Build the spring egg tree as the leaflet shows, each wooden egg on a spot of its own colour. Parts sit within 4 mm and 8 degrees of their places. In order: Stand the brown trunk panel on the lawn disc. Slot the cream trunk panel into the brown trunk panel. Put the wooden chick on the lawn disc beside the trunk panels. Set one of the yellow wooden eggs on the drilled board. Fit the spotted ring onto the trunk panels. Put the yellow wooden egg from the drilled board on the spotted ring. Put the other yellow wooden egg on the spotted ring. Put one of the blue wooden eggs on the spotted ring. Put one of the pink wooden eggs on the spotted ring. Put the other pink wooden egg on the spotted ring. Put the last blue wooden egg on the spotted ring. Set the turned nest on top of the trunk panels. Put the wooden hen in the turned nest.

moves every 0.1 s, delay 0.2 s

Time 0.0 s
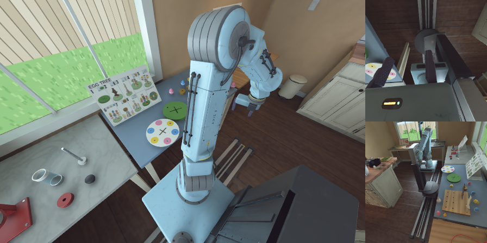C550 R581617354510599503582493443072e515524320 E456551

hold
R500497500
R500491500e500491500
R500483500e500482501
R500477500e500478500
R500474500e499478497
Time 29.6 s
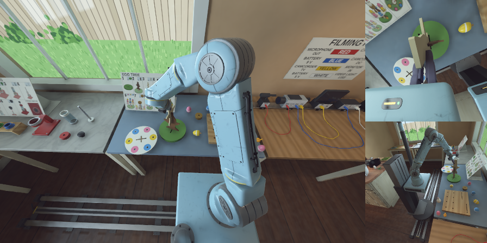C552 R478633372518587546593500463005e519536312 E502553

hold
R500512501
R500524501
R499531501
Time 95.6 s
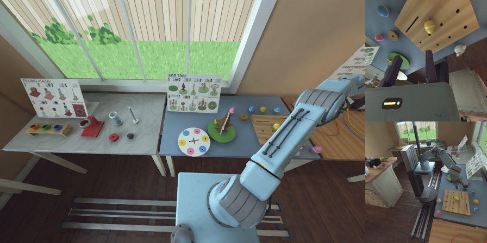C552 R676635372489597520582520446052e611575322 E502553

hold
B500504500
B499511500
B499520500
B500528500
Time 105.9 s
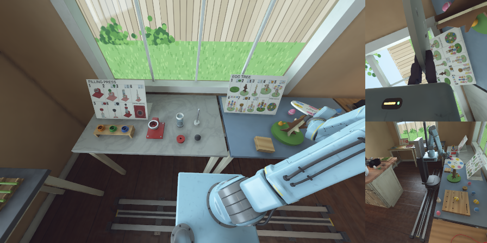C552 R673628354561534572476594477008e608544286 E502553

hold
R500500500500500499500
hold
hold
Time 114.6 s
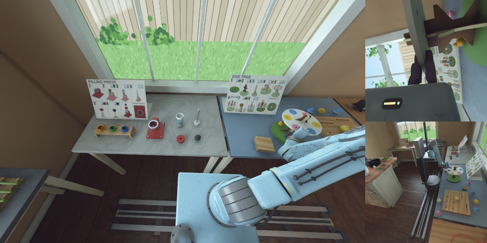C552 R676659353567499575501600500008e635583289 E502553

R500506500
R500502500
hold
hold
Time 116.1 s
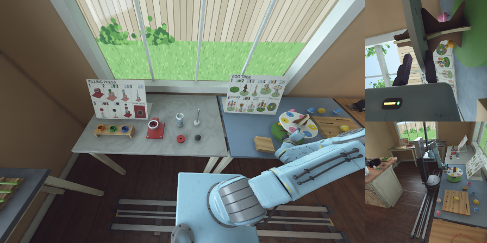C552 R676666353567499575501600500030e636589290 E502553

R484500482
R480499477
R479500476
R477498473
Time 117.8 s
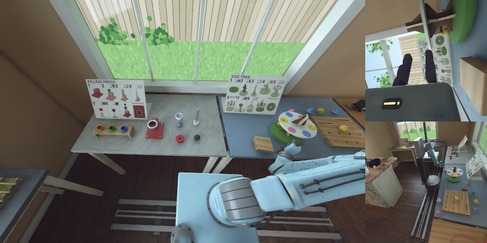C552 R658664332567499574501600500030e640587275 E502553

B500454500
B500449500
B500443500
B500439500
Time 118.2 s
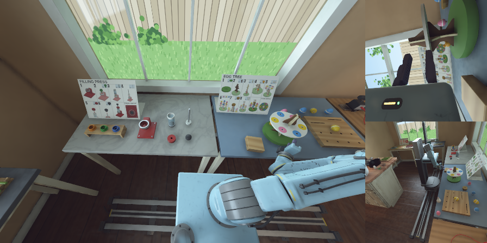C552 R657664332567499574501600500030e640587275 E502553

B500437500
B501436499
B501434499
B500436500
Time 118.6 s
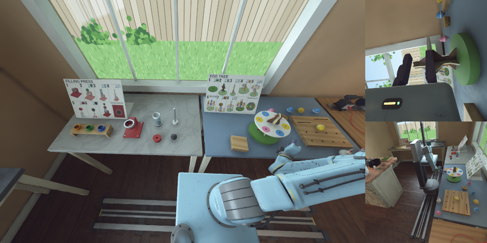C552 R657664332567499575501600500030e640587275 E502553

B500437500
B500441500
B500444500
B500451500
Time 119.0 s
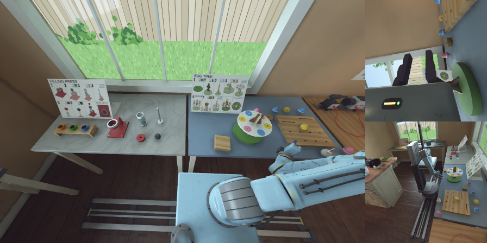C552 R657664332567500575501600500030e639587275 E502553

B500459500
B500466500
B501474500
B501482500
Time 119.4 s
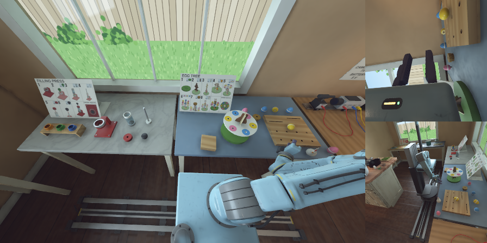C552 R657664332567499575501600500030e640587275 E502553

B499491500
hold
hold
hold
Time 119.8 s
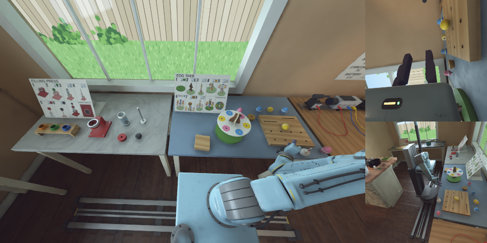C552 R657664332567500575501600500030e639587275 E502553

hold
hold
R501499501500500501500
R503496506500500508500
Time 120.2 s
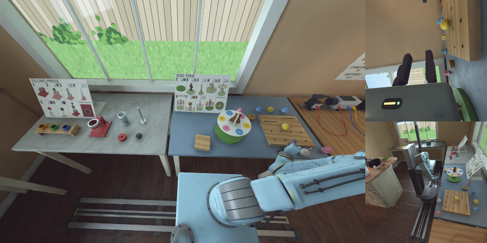C552 R657664332567499575501600500030e640587275 E502553

R506493512500501516522
R508493518499502522500
R510496522499503526500
R511499524499504527500
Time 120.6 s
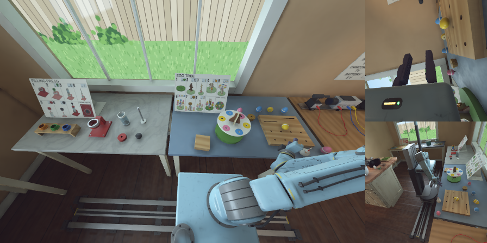C552 R659662335567507574489599500030e637581278 E502553

R511501523498505527500
R511501523498507527500e483478510
R510503522498508527500e487484507
R510504522497509526500e489489510
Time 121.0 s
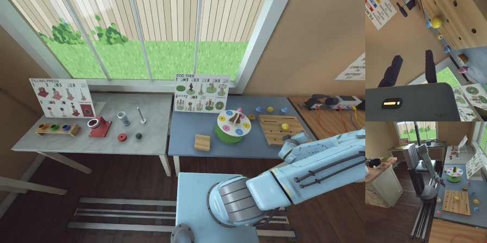C552 R664662345562534571451587501052e628567285 E502553

R511504523496511526500e490493513
R510505522496512525500
R510506521495513524500
R509506521494514523500
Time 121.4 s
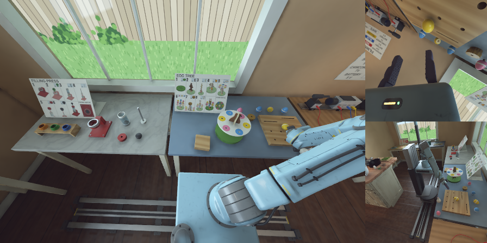C552 R669663355552560561421561508052e623562289 E502553

R509507522494515523500
R510508521493516522500
R510509521493517521500
R508509522492517520500
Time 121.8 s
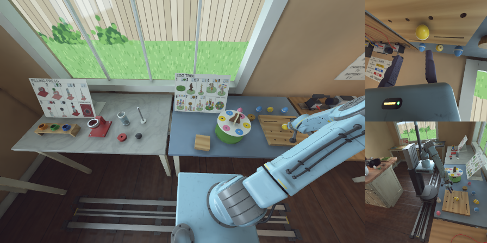C552 R673666365538580546408530523052e619564301 E502553

R508510519491517518500
R506512515492514514500
R504512510493511510500
R502508505496506506500
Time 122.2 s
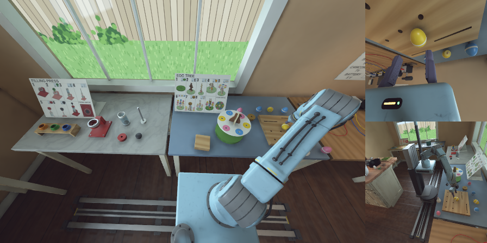C552 R678670374520593529411506545052e614576319 E502553

R500503502499502502500
hold
hold
hold
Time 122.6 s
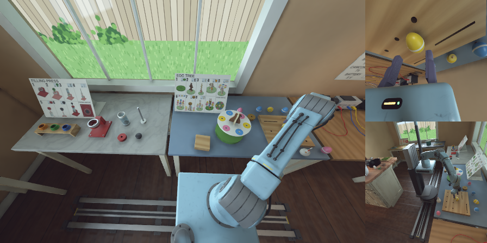C552 R678673377513597521416500554052e614584324 E502553

hold
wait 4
R499500500
hold
hold
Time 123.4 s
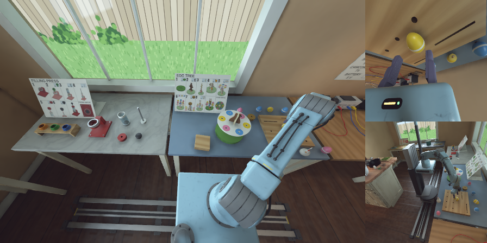C552 R678673377514597522416500554052e614584324 E502553

hold
R500504500505499497500
R501509501510499494500
R501511500513499492500
R500512501514499492500
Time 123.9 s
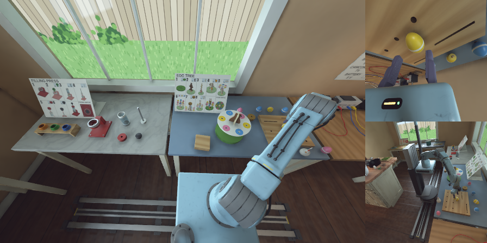C552 R678674377515596524415500553052e614583323 E502553

R501510501513499492500
R501511501513499492500
R501511502512499493500
R503510503510500495500
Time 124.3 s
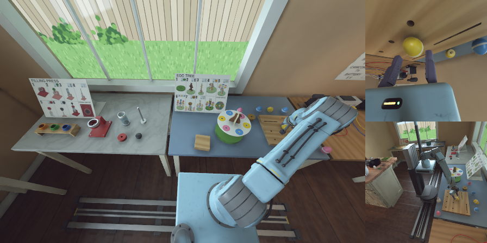C552 R679679378526587543414500552052e620581315 E502553

R505511505506500497500
R505511506
R503507503
R501502501
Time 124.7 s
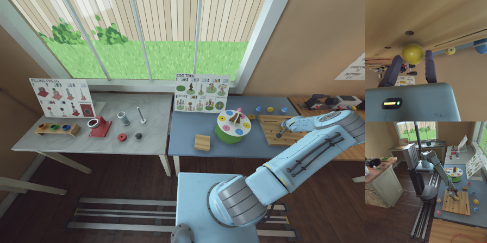C552 R680683379532578554414500551052e629587305 E502553

hold
R500501500500500500482
hold
hold
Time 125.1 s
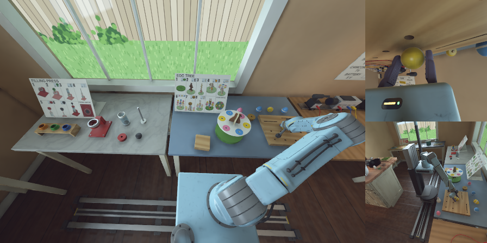C552 R681685380532577554414500551052e630589306 E502553

hold
hold
hold
hold
